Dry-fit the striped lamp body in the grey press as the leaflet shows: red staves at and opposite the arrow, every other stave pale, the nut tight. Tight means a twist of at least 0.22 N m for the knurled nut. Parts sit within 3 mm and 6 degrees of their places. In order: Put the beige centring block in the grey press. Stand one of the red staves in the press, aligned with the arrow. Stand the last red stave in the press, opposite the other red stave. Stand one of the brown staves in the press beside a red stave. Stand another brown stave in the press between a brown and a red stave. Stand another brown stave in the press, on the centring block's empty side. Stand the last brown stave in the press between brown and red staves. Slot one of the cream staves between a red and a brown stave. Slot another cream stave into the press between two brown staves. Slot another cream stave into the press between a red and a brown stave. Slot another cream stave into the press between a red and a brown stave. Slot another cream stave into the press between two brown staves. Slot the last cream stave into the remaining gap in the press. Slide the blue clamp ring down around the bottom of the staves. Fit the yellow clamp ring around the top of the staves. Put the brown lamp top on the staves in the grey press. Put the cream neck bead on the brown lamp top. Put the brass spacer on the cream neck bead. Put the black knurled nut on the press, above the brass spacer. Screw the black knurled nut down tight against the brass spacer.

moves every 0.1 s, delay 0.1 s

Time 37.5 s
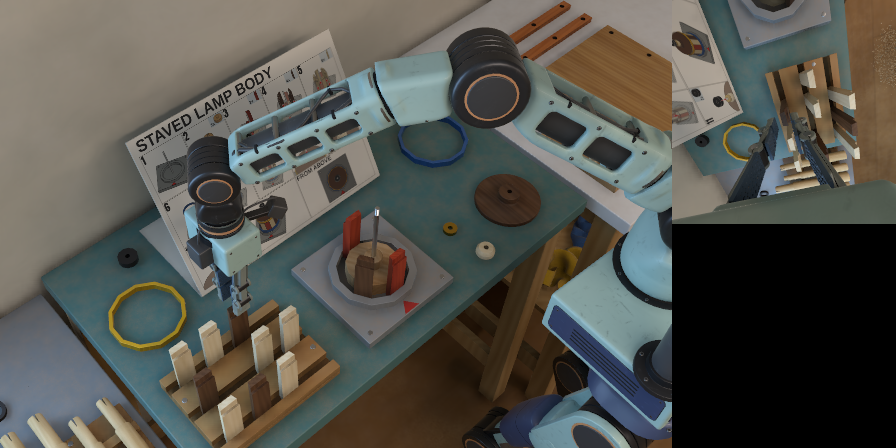C553 R463775427501600500567500425024e543672437

R500509500
R500506500
R500503500
hold
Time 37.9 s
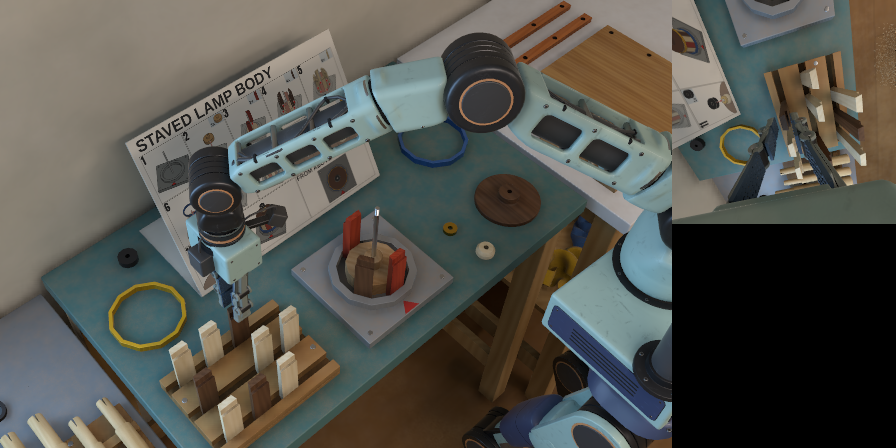C553 R463779427501600500567500425024e542674437

R500500500500500500476
hold
hold
hold
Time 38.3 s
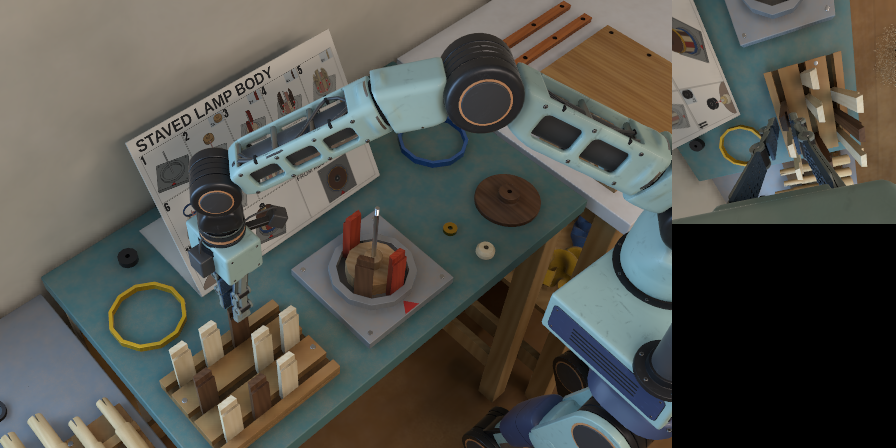C553 R463779427501600500567500425011e542674437

hold
hold
hold
hold
R500488500500501500500
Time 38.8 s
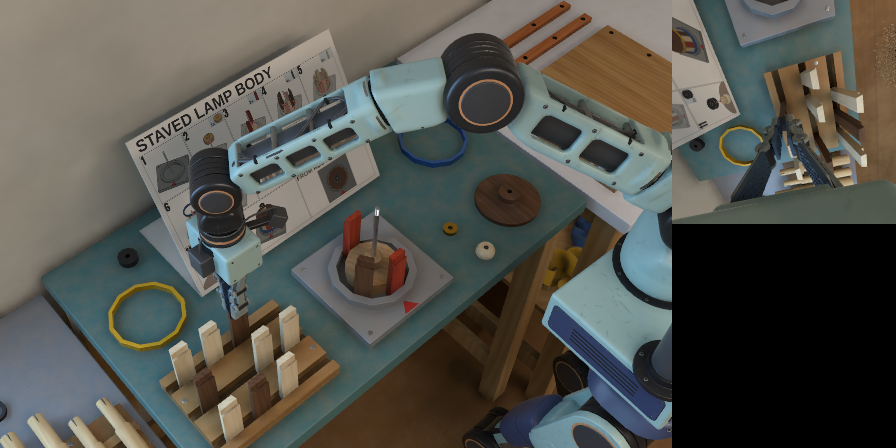C553 R463779427501600500567500425009e542674437

R501478501500505500500
R508476506500516500500
R516483512500529500500
R522490518500538500500
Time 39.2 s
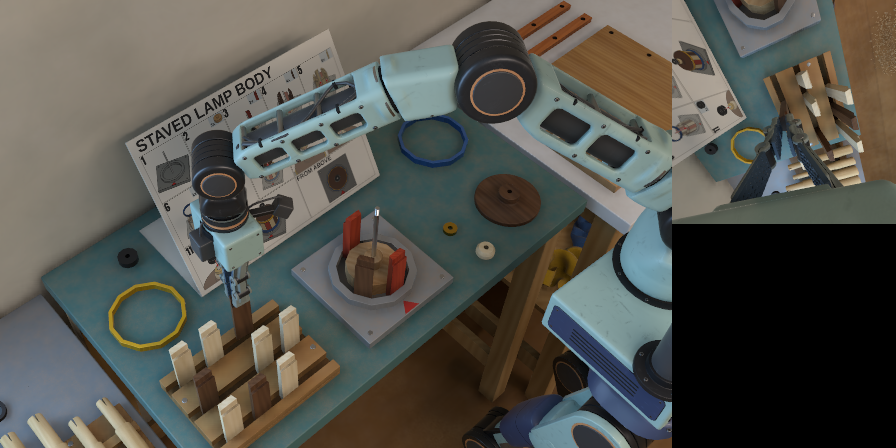C553 R465771429500600500553500415009e545669437

R526496521499542500500
R528500522499543500500
R529501523500543499500
R528501522500543499500
